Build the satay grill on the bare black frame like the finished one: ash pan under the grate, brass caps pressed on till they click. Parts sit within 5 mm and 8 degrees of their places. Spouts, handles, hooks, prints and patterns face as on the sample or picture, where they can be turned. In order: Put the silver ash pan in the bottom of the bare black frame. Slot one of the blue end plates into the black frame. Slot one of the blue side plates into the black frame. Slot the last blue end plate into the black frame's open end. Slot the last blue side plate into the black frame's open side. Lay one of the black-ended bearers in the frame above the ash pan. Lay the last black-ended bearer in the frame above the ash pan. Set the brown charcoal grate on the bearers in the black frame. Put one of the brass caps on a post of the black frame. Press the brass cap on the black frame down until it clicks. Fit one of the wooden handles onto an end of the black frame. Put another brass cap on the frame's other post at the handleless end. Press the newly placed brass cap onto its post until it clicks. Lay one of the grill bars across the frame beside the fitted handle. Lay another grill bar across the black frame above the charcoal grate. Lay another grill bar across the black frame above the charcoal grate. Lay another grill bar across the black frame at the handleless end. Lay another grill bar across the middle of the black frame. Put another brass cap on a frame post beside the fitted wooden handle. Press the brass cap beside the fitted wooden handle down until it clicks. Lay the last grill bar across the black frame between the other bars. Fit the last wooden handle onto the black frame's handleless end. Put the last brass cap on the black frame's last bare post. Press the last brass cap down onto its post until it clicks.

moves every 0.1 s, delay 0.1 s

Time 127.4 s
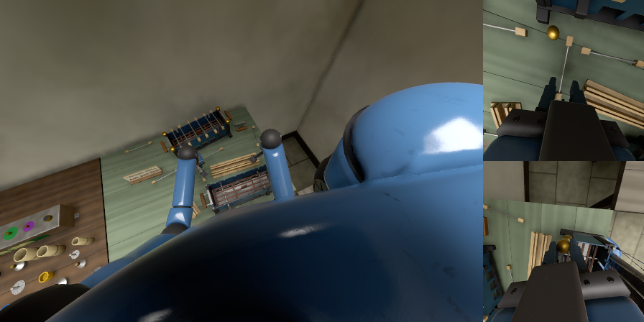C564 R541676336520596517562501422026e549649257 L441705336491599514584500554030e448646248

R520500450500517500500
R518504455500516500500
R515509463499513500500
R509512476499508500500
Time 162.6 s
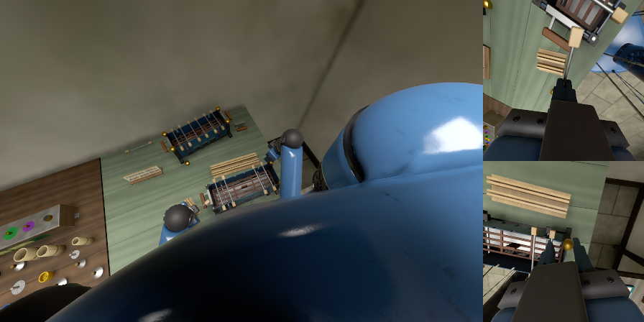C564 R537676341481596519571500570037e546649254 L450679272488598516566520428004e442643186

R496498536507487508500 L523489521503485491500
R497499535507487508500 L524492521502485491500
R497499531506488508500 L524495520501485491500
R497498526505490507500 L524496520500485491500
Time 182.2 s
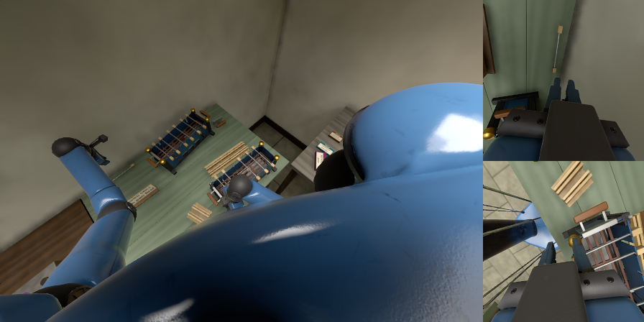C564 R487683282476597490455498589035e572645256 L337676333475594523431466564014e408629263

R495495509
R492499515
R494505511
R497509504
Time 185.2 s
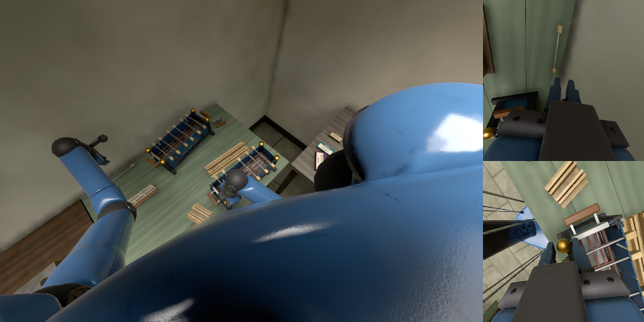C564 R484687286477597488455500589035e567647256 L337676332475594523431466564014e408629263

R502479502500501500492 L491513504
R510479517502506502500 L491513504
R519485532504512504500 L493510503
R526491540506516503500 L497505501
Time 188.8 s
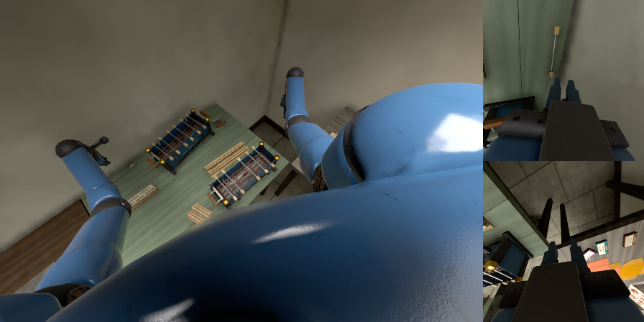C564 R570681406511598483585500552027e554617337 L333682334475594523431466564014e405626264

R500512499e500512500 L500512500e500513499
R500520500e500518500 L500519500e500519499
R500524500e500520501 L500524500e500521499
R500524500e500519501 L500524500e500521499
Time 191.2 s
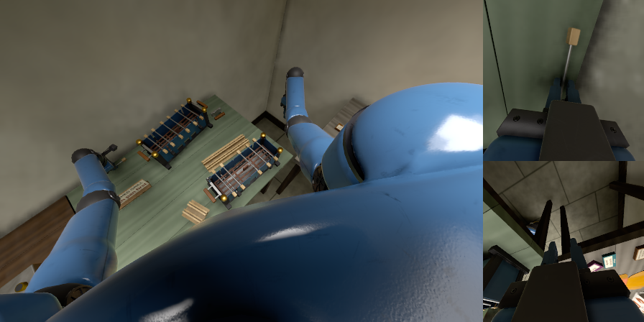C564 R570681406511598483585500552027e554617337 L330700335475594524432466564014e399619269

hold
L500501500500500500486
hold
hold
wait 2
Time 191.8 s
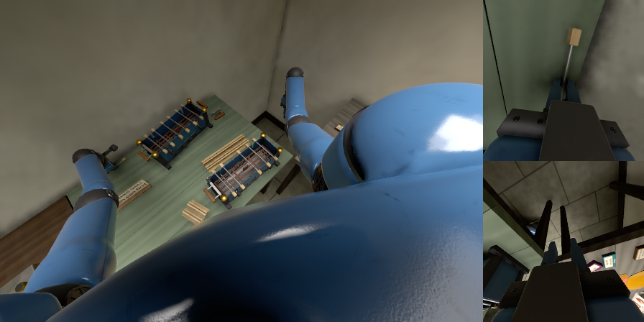C564 R570681406511598483585500552027e554617337 L329700336475594524432465564006e398618269

hold
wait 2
R500500500500504500500 L501489500
R500500500500508500500 L502476500
R500499499500512500500 L507463499500502500500
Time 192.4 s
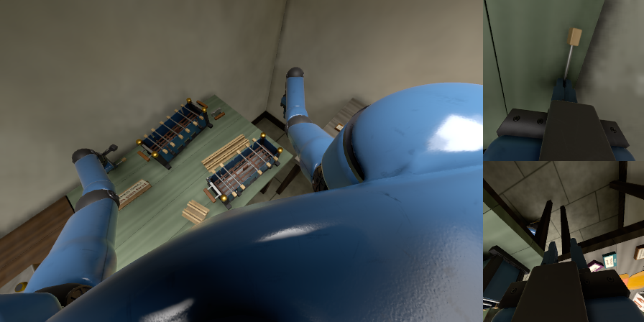C564 R570681406510598482586500550027e554617337 L330698335475594524432466564004e400619268

R500499499500515500500 L515455498500504500500
R500500499500517500500 L524455498500506500500
R499500499500517501500 L531458498500508500500
R499500500500517501500 L538464497500511500500
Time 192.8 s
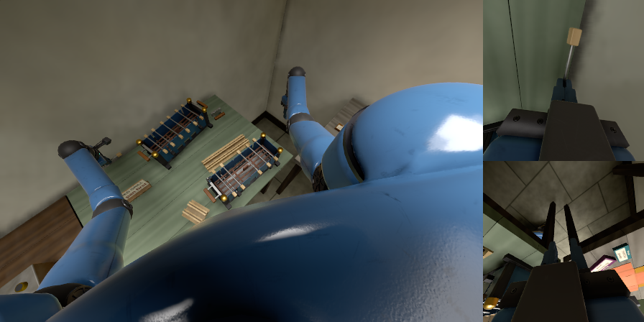C564 R570681406506598481595500530027e556615338 L336680335476594525435465568004e407628264

R499499500500518500500 L544470497500512499500
R499499500500518500500 L548476497499513499500
R499500500500517500500 L550480496499514500500
R499500500500517500500 L551484496500514500500
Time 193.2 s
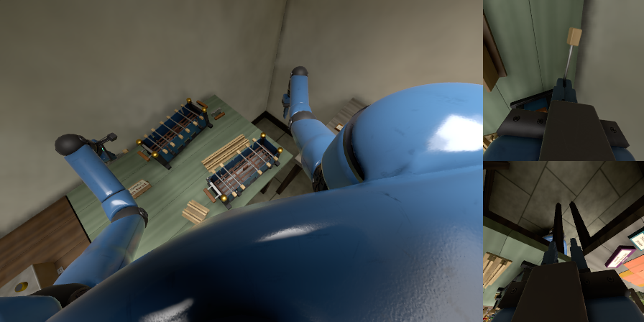C564 R569681406500598480600500503027e557613339 L355666333481594529448465578004e416635259

R499499500500518500500 L553487496500514499500
R499499500500518500500 L554489496500515499500
R499500500500517500500 L554492496500515499500
R500500500500517500500 L554494496500515499500
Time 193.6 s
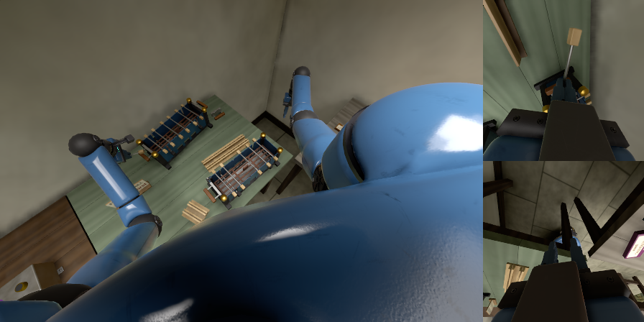C564 R568681406495598480597500476027e558613339 L378660331487594532466465587004e426641254

R499499500500517500500 L554495496500515500500
R499499500500517500500 L554497496500515500500
R500500500500518500500 L555499496499515499500
R500500500500518500500 L555499496499515499500
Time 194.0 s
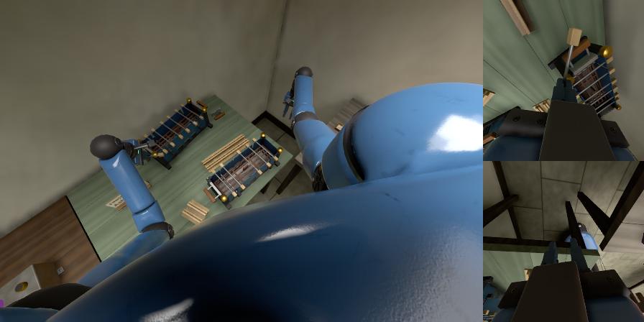C564 R568681406490598482587500452027e559614338 L401658329494594534487465593004e435645248

R499500500500517500500 L555500495500515500500
R499500500500517500500 L555501495500515500500
R499500500500517500500 L554501495500515499500
R499500501500517500500 L554501495500515499500
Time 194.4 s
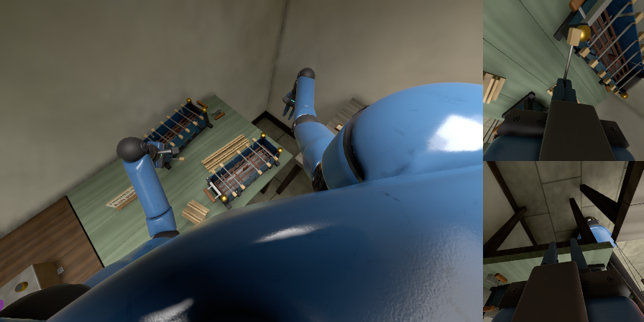C564 R568681406486598485571500430027e560616337 L426658327502594534508466594004e442647243

R499500501500518500500 L554501495500514499500
R500499501500518500500 L554502495500514499500
R500500500500517500500 L554501495500515499500
R500500500500517500500 L554502495500515499500
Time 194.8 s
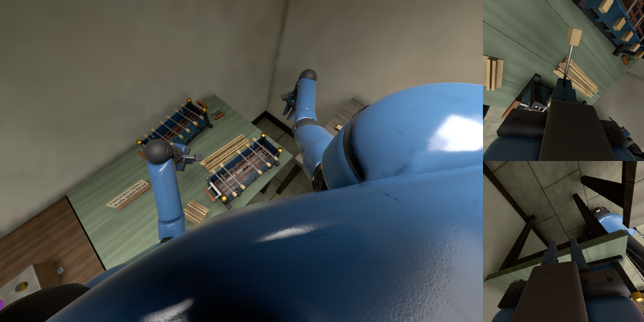C564 R568681407482598490549500413027e561618335 L449659325510594533528466590004e447648240

R500500500500517500500 L554503495500515500500
R500499501500517500500 L554503495500515500500
R499499501500517500500 L554503495500515499500
R499500501500515500500 L554504495500514499500
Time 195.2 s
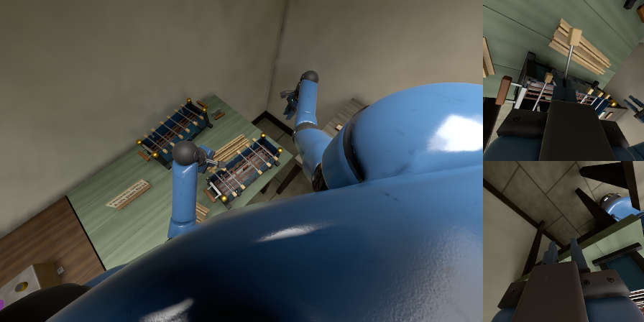C564 R568681407480598495524500403027e561621332 L473660323517594529548466581004e452648240

R500500501501513500500 L553506495500514499500
R500500500500510500500 L548507495500513499500
R500500500500506500500 L541508496500511499500
R500499500500503500500 L528509498500508500500
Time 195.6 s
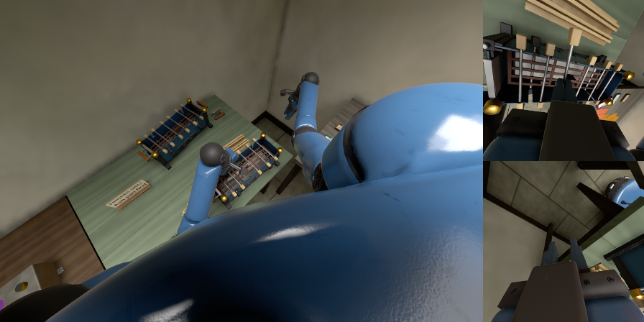C564 R567681407480598499504500400027e561623330 L496662320523594525564466569004e457647241

L516509499500505500500
L507505499
hold
hold
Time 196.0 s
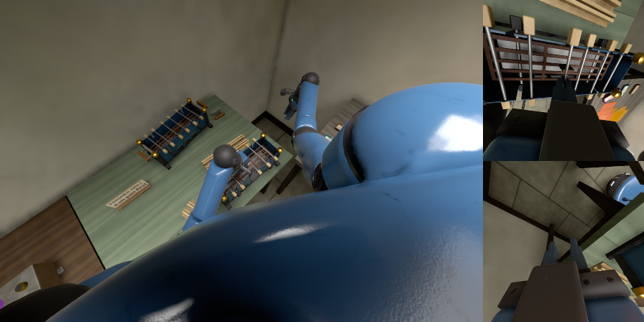C564 R567681407480598500501500400027e561623330 L505666319525594523569466564004e459647242

R500500500
L500500500
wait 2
L499503500
L499505501
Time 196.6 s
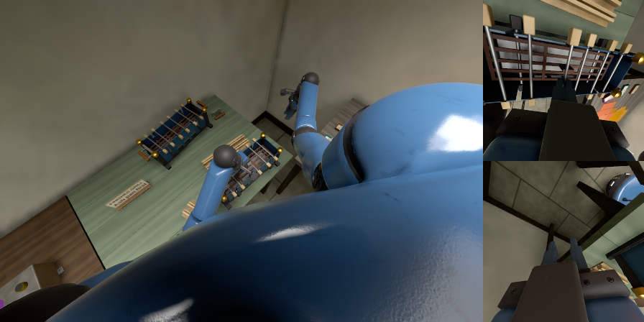C564 R567681407480598500502500400027e561623330 L505666319525594523569466564004e459647242

L499506501
L500506500
L500506500
L500505500
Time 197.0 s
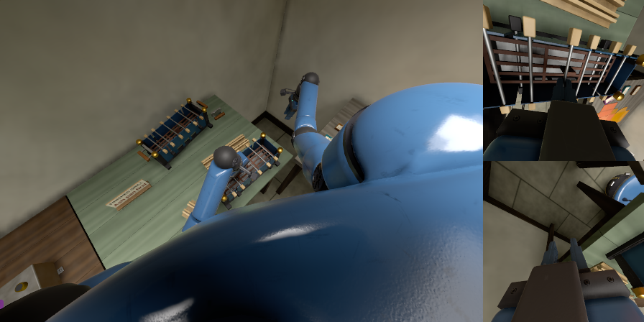C564 R567681407480598500502500400027e561623330 L504669320525594523569466564004e458647241

L500504500500499500500
L500504500
L500505500500498500500
L500504500500498500510
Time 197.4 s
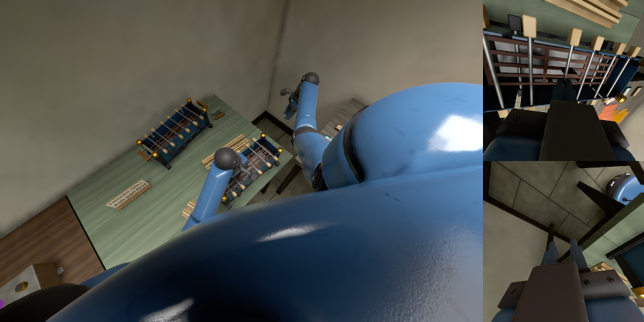C564 R567681407480598500502500400027e561623330 L505671320525594523569466564004e458647240

L500502500
hold
hold
hold
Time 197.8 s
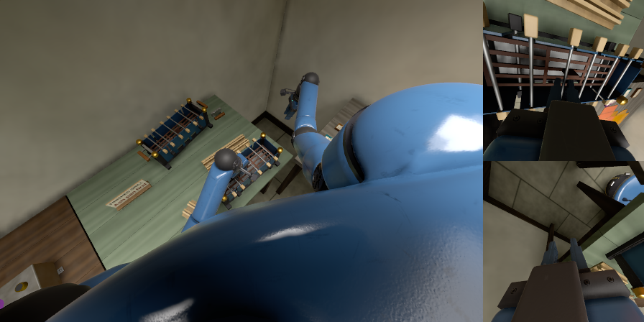C564 R567681407480598500502500400027e561623330 L504672320525594523568466565014e458648240

hold
R500504500 L500490499500500500536
R500508500500500501500 L500480500
R500506500 L500474500
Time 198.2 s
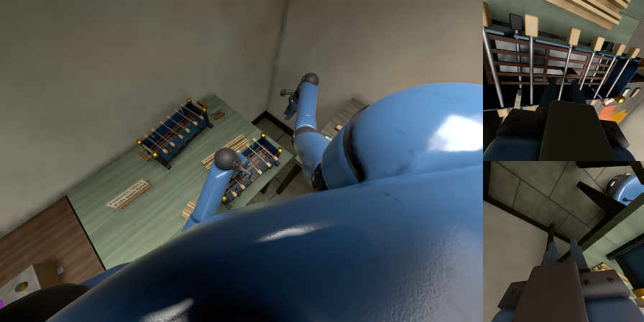C564 R567682407480598500502500400027e561623330 L504669320525594523568466565035e458648240

L500471500
L500476500
L500484500
L500492499
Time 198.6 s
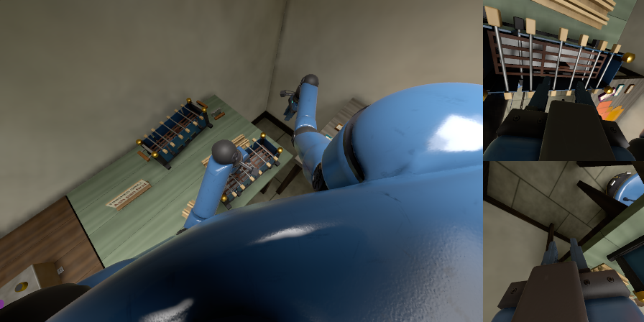C564 R567683407479598500502500400027e561623330 L504658320525594523568466565050e460646245

hold
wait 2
B500499503
B500496511
B500492523
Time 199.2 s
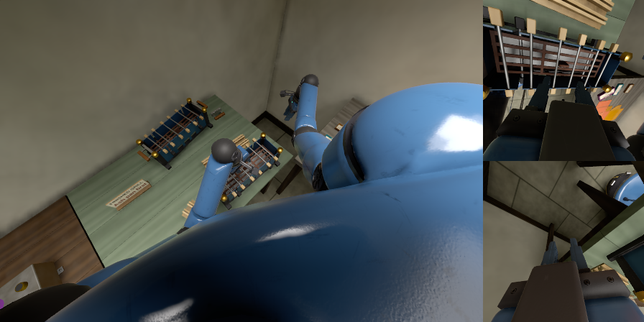C564 R567683407479598500502500400027e561623330 L504657319524594523568466565050e461646246

B501487535
B501483545
B501480555
L501500501 B501478563
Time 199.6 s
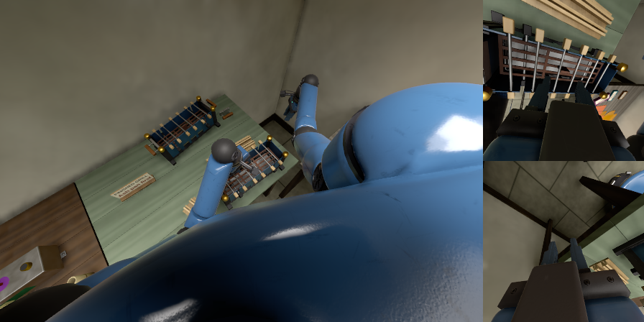C564 R568683408479598500502500400027e561623330 L505657320525594523568466565050e461646246

B502476568
B502475572
B502474575
R500500500 B502473576
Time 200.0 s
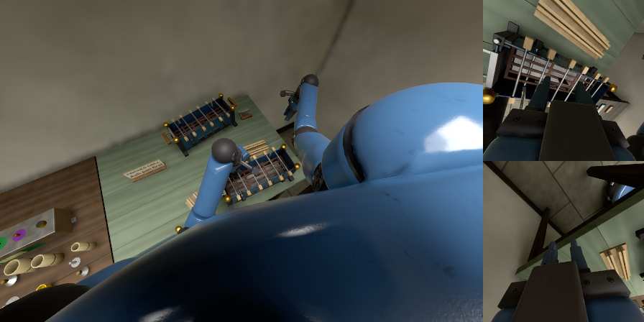C564 R567683407479598500502500400027e561623330 L505657320524594523568466565050e461646246

B502474574
B502476569
B501478564
B501480557
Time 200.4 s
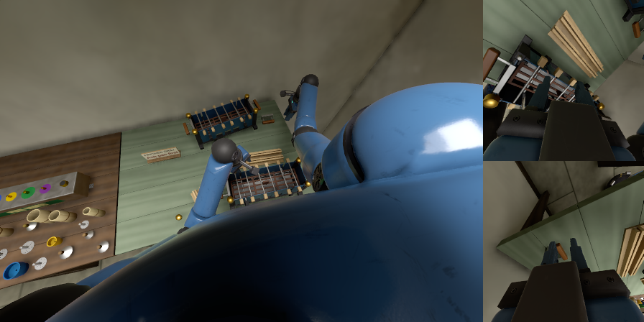C564 R567683407479598500502500400027e561623330 L504657320524594523568466565050e460646246

B501483548
B501487537
B500491526
B500495515
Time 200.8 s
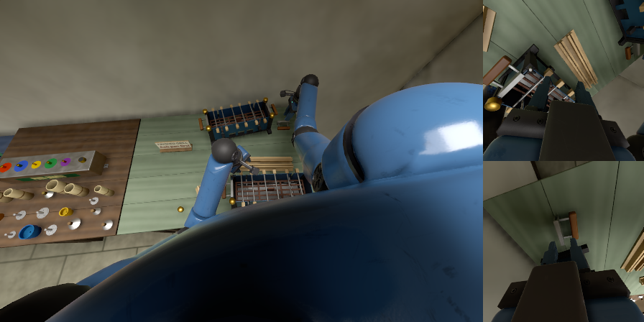C564 R567683407479598499502500400027e561623330 L504657320525594523568466565050e461646246

hold
hold
hold
hold
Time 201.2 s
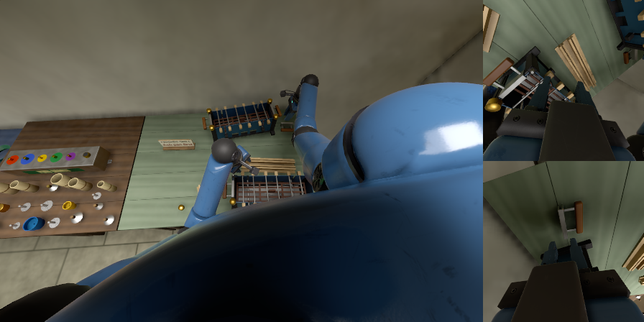C564 R567683407479598500502500400027e561623330 L505657320525594523568466565050e461646246

hold
R505510498500501500500
R510519497500502500500
R510525497500502500500
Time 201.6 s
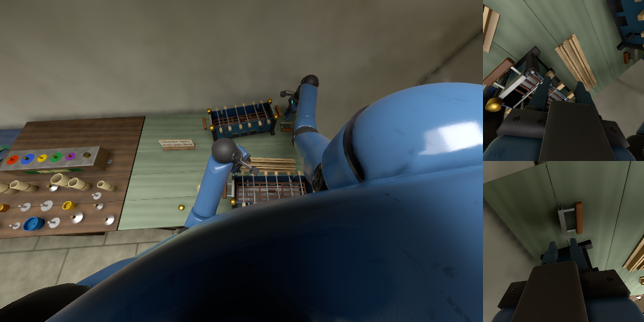C564 R568685407479598500501500400027e562623330 L505657320525594523568466565050e461646246

R507526498
R503523498
R501516500
R500508500
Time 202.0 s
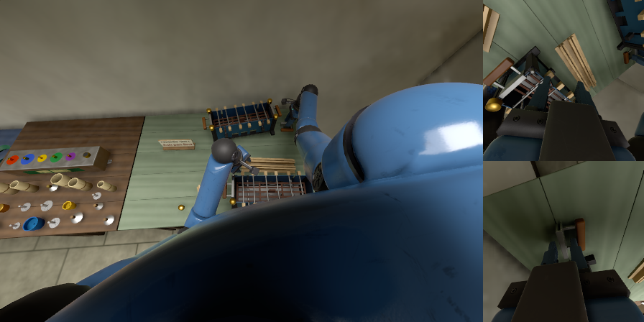C564 R571696406479598500499500400027e563622331 L504657320524594523568466565050e461646246

R500502500
hold
R500499500500500500473
hold
hold
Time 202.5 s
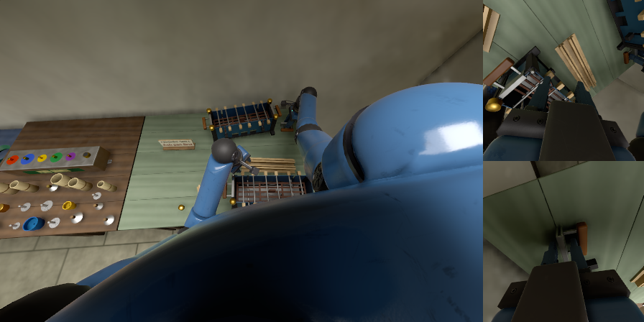C564 R571698406479598500499500400027e563621331 L505657320524594523568466565050e461646246

hold
hold
hold
hold
hold
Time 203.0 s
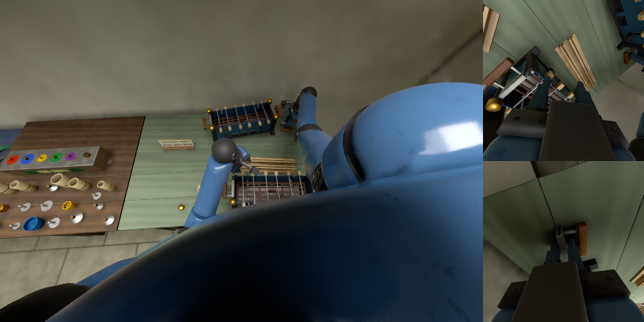C564 R571698406479598500499500400012e564621331 L505657320525594523568466565050e461646246

hold
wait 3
R500490500
R500480500
R500469500
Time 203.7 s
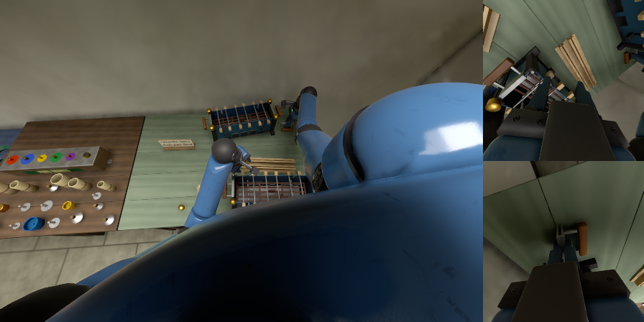C564 R571697406479598500499500400010e563622331 L505657320524594523568466565050e461646246

R500460499
R500455499
R500455500
R500460500
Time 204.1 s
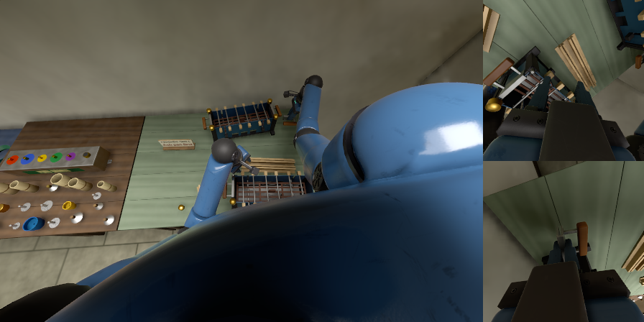C564 R571680406479598500499500400010e563624329 L505657320525594523568466565050e461646246

R500467500
R500476500
R500484500
R500492500
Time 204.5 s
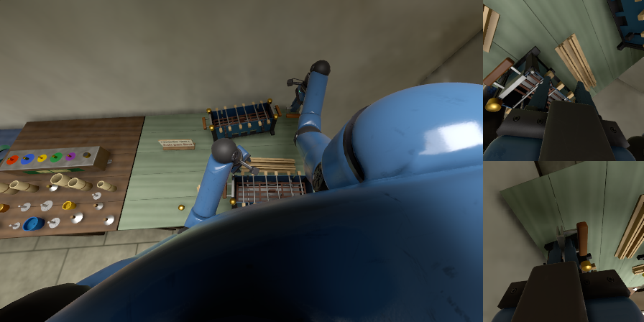C564 R572666406479598500499500400010e563622330 L505657320525594523568466565050e461646246

hold
hold
hold
B497504494
B492510485
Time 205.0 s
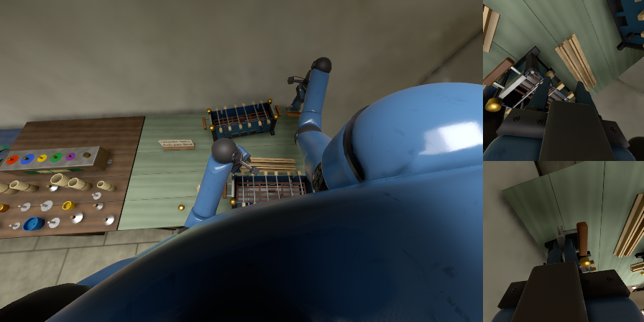C564 R572664406479598500499500400010e563622330 L505657320524594523568466565050e461646246

B485516474
R499496496 B480522464
B475529455
B471534447
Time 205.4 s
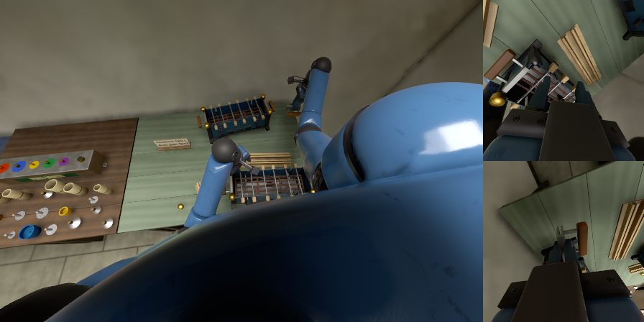C564 R571664406479598500499499400010e563622329 L505657319525594523568466565050e461646245

B468538440
B467541435
B465544431
B464545429
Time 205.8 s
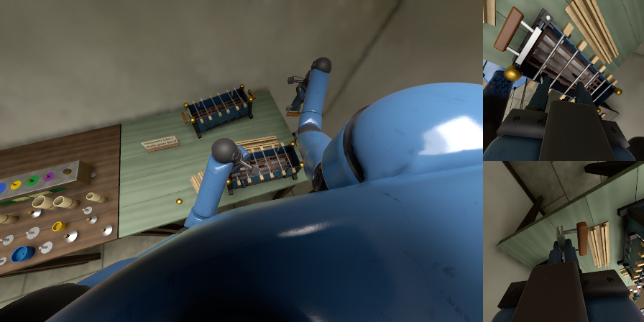C564 R571664406479598500499500400010e563622330 L504657320524594523568466565050e460646246

B464545429
B464544430
B465543433
B468540438
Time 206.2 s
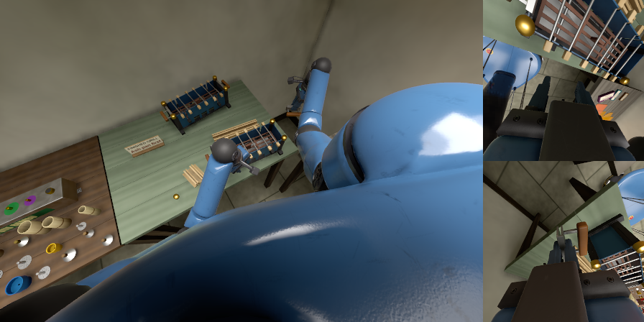C564 R571664406479598500499500400010e563622331 L504657320524594523568466565050e460646246

B471535444
B474530451
B479524460
B484518469
